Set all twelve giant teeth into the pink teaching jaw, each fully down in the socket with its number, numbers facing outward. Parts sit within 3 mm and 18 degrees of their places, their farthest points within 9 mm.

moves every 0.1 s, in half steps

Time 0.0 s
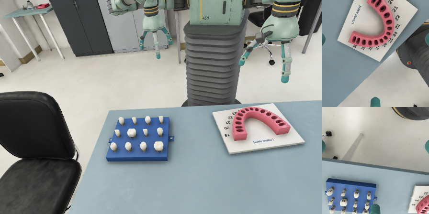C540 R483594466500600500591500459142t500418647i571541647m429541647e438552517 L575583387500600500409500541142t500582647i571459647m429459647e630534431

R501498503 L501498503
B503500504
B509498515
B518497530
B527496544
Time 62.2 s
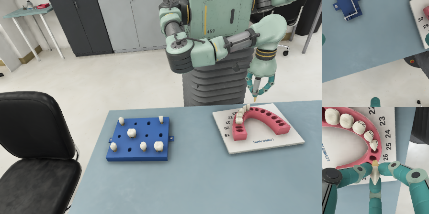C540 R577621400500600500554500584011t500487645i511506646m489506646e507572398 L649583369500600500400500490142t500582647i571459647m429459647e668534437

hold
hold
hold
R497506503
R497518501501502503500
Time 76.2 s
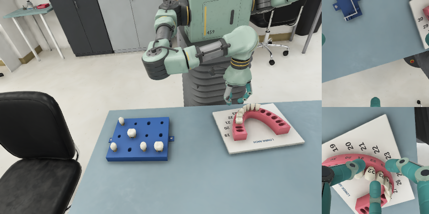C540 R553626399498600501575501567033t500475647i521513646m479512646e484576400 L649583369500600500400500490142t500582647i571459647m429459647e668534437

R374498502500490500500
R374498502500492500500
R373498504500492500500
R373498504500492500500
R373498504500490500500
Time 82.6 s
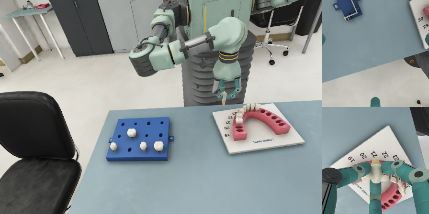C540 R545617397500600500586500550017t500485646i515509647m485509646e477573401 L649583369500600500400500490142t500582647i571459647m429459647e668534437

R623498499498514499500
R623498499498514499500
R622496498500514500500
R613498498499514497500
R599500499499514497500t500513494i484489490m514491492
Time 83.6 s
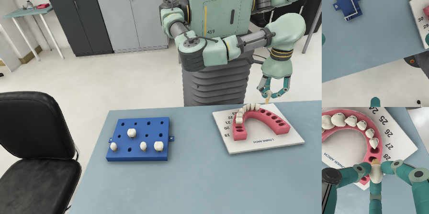C540 R586620395500600500594500534017t500485646i515509646m486509646e517572399 L649583369500600500400500490142t500582647i571459647m429459647e668534437

hold
hold
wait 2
R497498503
R495498502
hold
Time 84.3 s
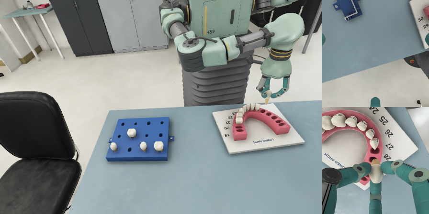C540 R586620396500600500594500534017t500485646i515509646m486509646e517572399 L649583369500600500400500490142t500582647i571459647m429459647e668534437

hold
hold
R497506503504500502500
R497518503506502501500
R497532503506502501500
R496540500504502502500
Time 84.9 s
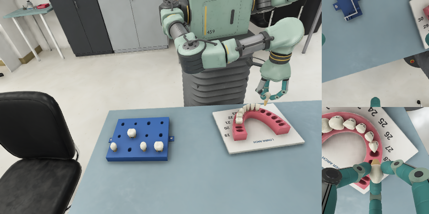C540 R586622396499600502594500534017t500485646i515509646m486509646e517575399 L649583369500600500400500490142t500582647i571459647m429459647e668534437

R496544500
R497544501
R499538502
R499534502
R499528502
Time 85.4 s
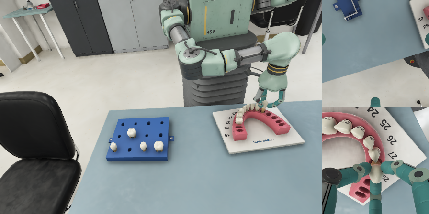C540 R585632395498600504594500533017t500485646i515509646m486509646e517581400 L649583369500600500400500490142t500582647i571459647m429459647e668534437

R497526501
R497524501m516489491
R497526501i480487487m517489490
R499522502
R499518502
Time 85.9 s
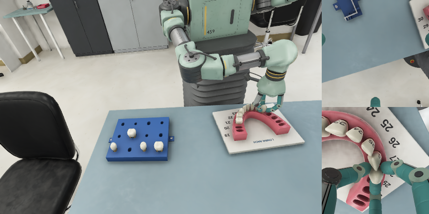C540 R586638395499600503594500533016t500485646i515508646m486508645e517584401 L649583369500600500400500490142t500582647i571459647m429459647e668534437

hold
Rt500516492i481489488m518490489
hold
hold
R497516503
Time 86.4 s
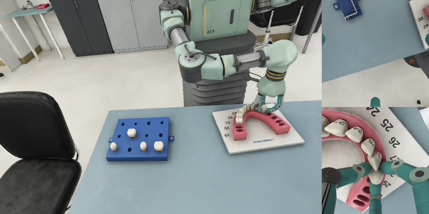C540 R586638395499600503594500533016t500485646i515508645m486508645e517585401 L649583369500600500400500490142t500582647i571459647m429459647e668534436

R497514503t500512495i485492493m513492493
R497508503t500504498i495497498m505497498
R497502503t500499500i501500500m499500500
R497500503t500498500i502501500m499501500
R497498503t500497500i502501500m498501500
R497484503t500496500i503502500m497502500
R495464502t500493500i506503500m494503500
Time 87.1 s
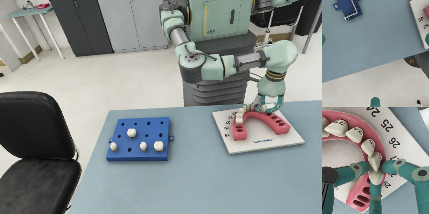C540 R585638395498600504594500533023t500481646i518510646m483510645e517584401 L649583369500600500400500490142t500582647i571459647m429459647e668534437

R477440498501496498500i504503501m495503501
R454430495501492498500
R419440485500488500500t500498501
R392462482500486500500
R375484476498484499500
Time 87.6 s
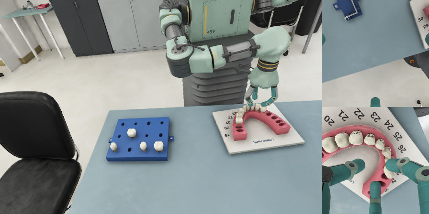C540 R576626394499600503593500538035t500475647i522513647m479512646e504576398 L649583369500600500400500490142t500582647i571459647m429459647e668534437

R368494476499484497500
R368498476500482500500
R369498478500484500500e385496521
R372498477500484500500e387496528
R370498477500484500500
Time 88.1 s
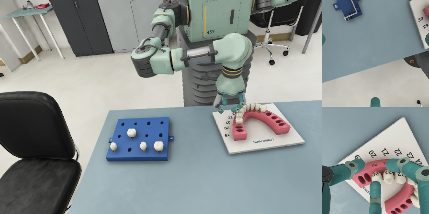C540 R543625387500600503586499551035t500474647i522513647m478512646e476574402 L649583369500600500400500490142t500582647i571459647m429459647e668534437

R368498476500482500500
R368498476500482500500
R370498477498484499500
R370498477498484499500
R372498477497484501500
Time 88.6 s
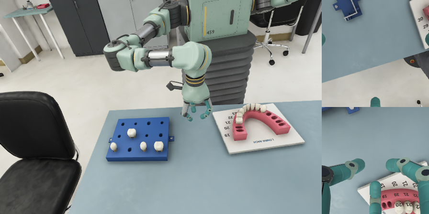C540 R516625382500600502579499561035t500474647i522513647m478512646e451571413 L649583369500600500400500490142t500582647i571459647m429459647e668534437

R370498477499482502500
R372498477499482502500
R370498477500482500500
R370498477498484499500
R370498477498484499500
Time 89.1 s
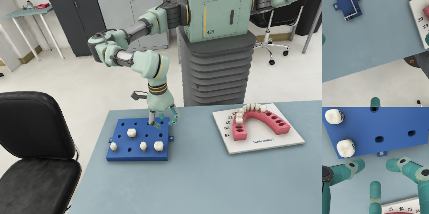C540 R484626375500600502569499572035t500474647i522513647m478512646e435568426 L649583369500600500400500490142t500582647i571459647m429459647e668534437

R372498477497484501500
R373498476499482502500
R373498476499482502500
R373500476498482499500
R376506479498484499500
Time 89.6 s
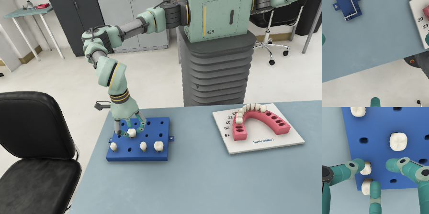C540 R457626370500600501560499580035t500474647i522513647m478512646e428566435 L649583369500600500400500490142t500582647i571459647m429459647e668534437

R382520480497484501500
R413542485499488502500
R445562491499492502500
R477564496
R493552501
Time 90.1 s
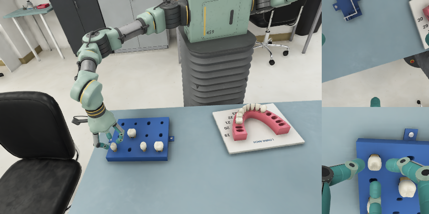C540 R435635366501600501552499586035t500474647i522513647m478512646e427570436 L649583369500600500400500490142t500582647i571459647m429459647e668534437

R501530503
hold
hold
hold
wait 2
R504496502
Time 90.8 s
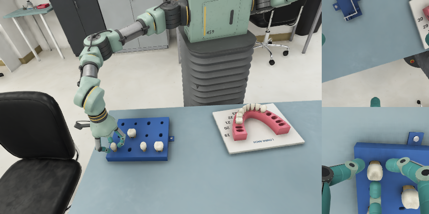C540 R435641366500600500552500586035t500474647i522513647m478512646e427571436 L649583369500600500400500490142t500582647i571459647m429459647e668534437

R505494502
hold
hold
hold
R499500502t500505500i497498500m503498501
R499502502t500506500i496497500
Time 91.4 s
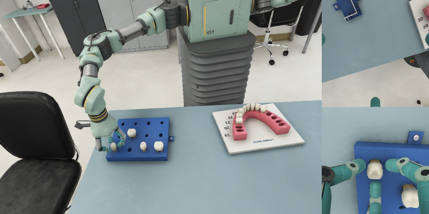C540 R435640366500600500552500586031t500477647i521512647m480512647e427571436 L649583369500600500400500490142t500582647i571459647m429459647e668534437

Rt500506500i496497500m504498500
Rt500506500i496497500m505497500
R502498501t500506500i495498500m505497500
R501494503t500506500i495498500m505497500
R501482503t500504498i496498498m505497497
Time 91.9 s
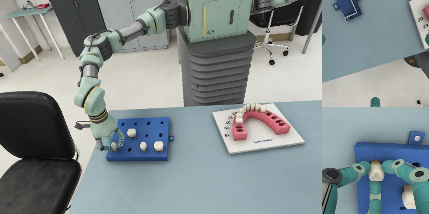C540 R435641366500600500552500586020t500484648i517510648m484510648e427572436 L649583369500600500400500490142t500582647i571459647m429459647e668534437

R501462503t500510494i487492492m514492492
R505432502500502500500t500517490i479487486m521487486
R515410505500506500500t500518490i477487485m523487485
R542400510500512500500i478488486
R570406514500518500500
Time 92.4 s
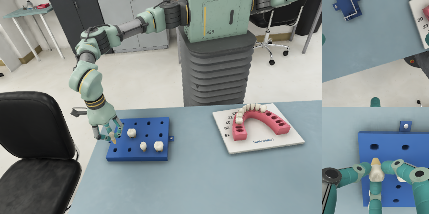C540 R440624367500600500556500583017t500485646i516509646m485509646e427566436 L649583369500600500400500490142t500582647i571459647m429459647e668534437

R599432518500520500500m522487486
R618462520500520500500
R628484523500520500500
R630494523500520500500
R630496523501522498500
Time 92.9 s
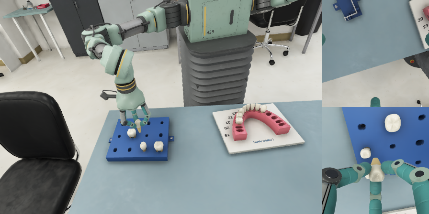C540 R467618371499600499569501573017t500485646i516509646m485509646e430563432 L649583369500600500400500490142t500582647i571459647m429459647e668534437

R632496524501522498500
R632496524501520498500
R632496524500520500500
R630498523500520500500
R630498523500522500500
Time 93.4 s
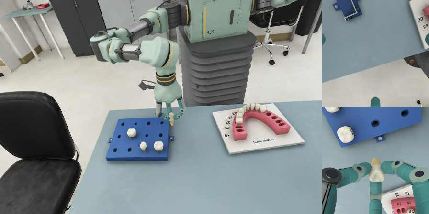C540 R494617375499600500579501562017t500485646i516509646m485509646e440565421 L649583369500600500400500490142t500582647i571459647m429459647e668534437

R629498525501522498500
R629496525501520498500
R627496524501520498500
R628496523500520500500
R628498523500522500500
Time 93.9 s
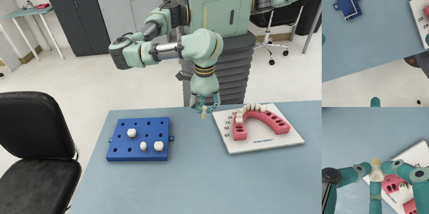C540 R526617381500600500589500547017t500485646i516509646m485509646e460568408 L649583369500600500400500490142t500582647i571459647m429459647e668534437

R630498523500522500500
R627496524501520498500
R627496524499520497500
R627496524499520497500
R627498524498520499500
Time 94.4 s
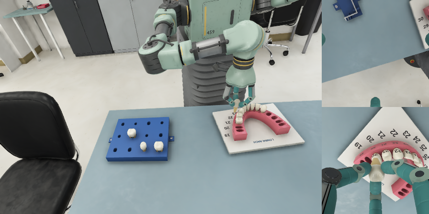C540 R553617385500600500594500533017t500485646i516509646m485509646e486570399 L649583369500600500400500490142t500582647i571459647m429459647e668534437

R628496523500520500500
R625498524500520500500
R617498522498520499500
R603502520498518499500
R581508515499514497500
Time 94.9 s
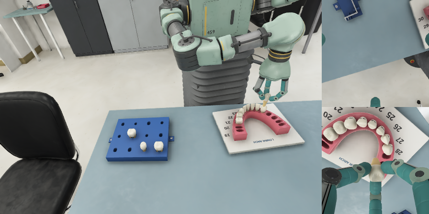C540 R584618390499600500599501516017t500485646i516509646m485509646e513571398 L650583369500600500400500490142t500582647i571459647m429459647e668534437

R559512511501510498500
R532510508
hold
hold
R498498504498500499500
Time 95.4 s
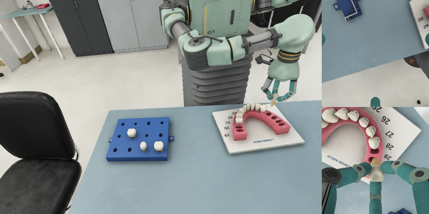C540 R590620391500600500599500513017t500485646i516509646m485509646e521572400 L649583369500600500400500490142t500582647i571459647m429459647e668534437

hold
hold
R496508500501500498500
R494520499501502494500
R494532499
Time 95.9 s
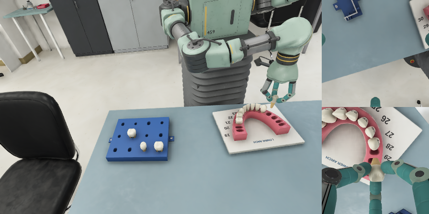C540 R590621391501600500599499513017t500485646i516509646m485509646e520574400 L649583369500600500400500490142t500582647i571459647m429459647e668534437

R496540500
R497544503501500498500e497526503
R497546503e497524503
R497540501
R497534501
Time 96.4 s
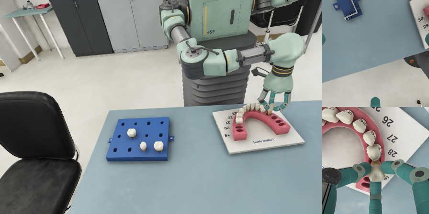C540 R590632391503600501599497512017t500485646i516509646m485509646e518580400 L649583369500600500400500490142t500582647i571459647m429459647e668534437

R497526501
R497524503
R497526503
R499530502
R499528502
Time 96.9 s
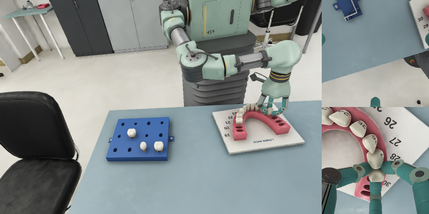C540 R589637391503600500599497512017t500485646i515508646m485509646e518584401 L649583369500600500400500490142t500582647i571459647m429459647e668534437

R499522502
hold
hold
hold
R499510502t500509496i489494495m512493494
R497504501t500501500i499500500m500500501
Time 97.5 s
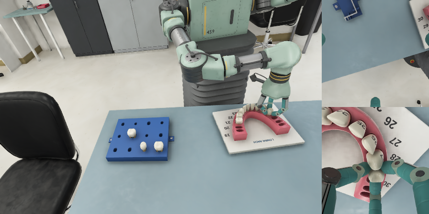C540 R589638391503600500599497512018t500484646i516508645m485508646e518585401 L649583369500600500400500490142t500582647i571459647m429459647e668534436

R497502501t500499500i501501500m499501500
R497500501t500498500i502501500m498501500
R498486504t500497500i502502500m497502500
R495466502t500492500i505503500m494503500
R478442499500496500500t500492500i506504500m495503500
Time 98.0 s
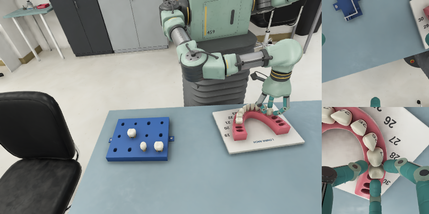C540 R589635391503600501599497512030t500477646i521511646m480511646e518583401 L650583369500600500400500490142t500582647i571459647m429459647e668534437

R457432494500490500500t500495500i503502501m496502500
R421440484500482500500
R393462478500478500500
R375482475499474502500
R371492475499474502500
